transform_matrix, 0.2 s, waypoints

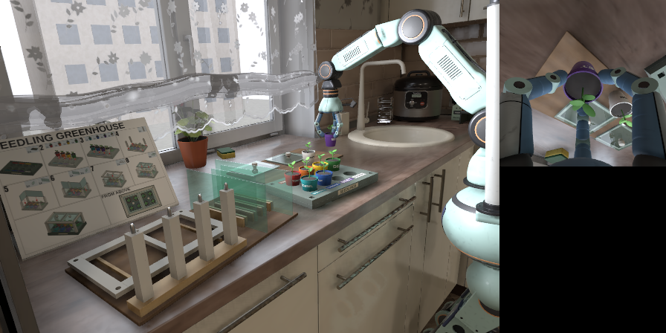R 550 -2 109, 0 0 -100, -22 98 0, 44, tips 0 -30 146, 27 15 145, -26 15 145. Base. Camera -251 1159 397, 72 -63 -28, -67 -74 -7
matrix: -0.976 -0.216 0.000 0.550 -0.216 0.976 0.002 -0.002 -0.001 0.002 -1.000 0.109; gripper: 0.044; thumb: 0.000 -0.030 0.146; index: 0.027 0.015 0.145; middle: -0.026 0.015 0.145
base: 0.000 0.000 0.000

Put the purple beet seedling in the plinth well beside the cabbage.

matrix: -0.978 -0.208 0.000 0.523 -0.208 0.978 0.002 0.033 -0.001 0.002 -1.000 0.142; gripper: 0.030; thumb: 0.000 -0.014 0.140; index: 0.006 0.003 0.136; middle: -0.005 0.003 0.136
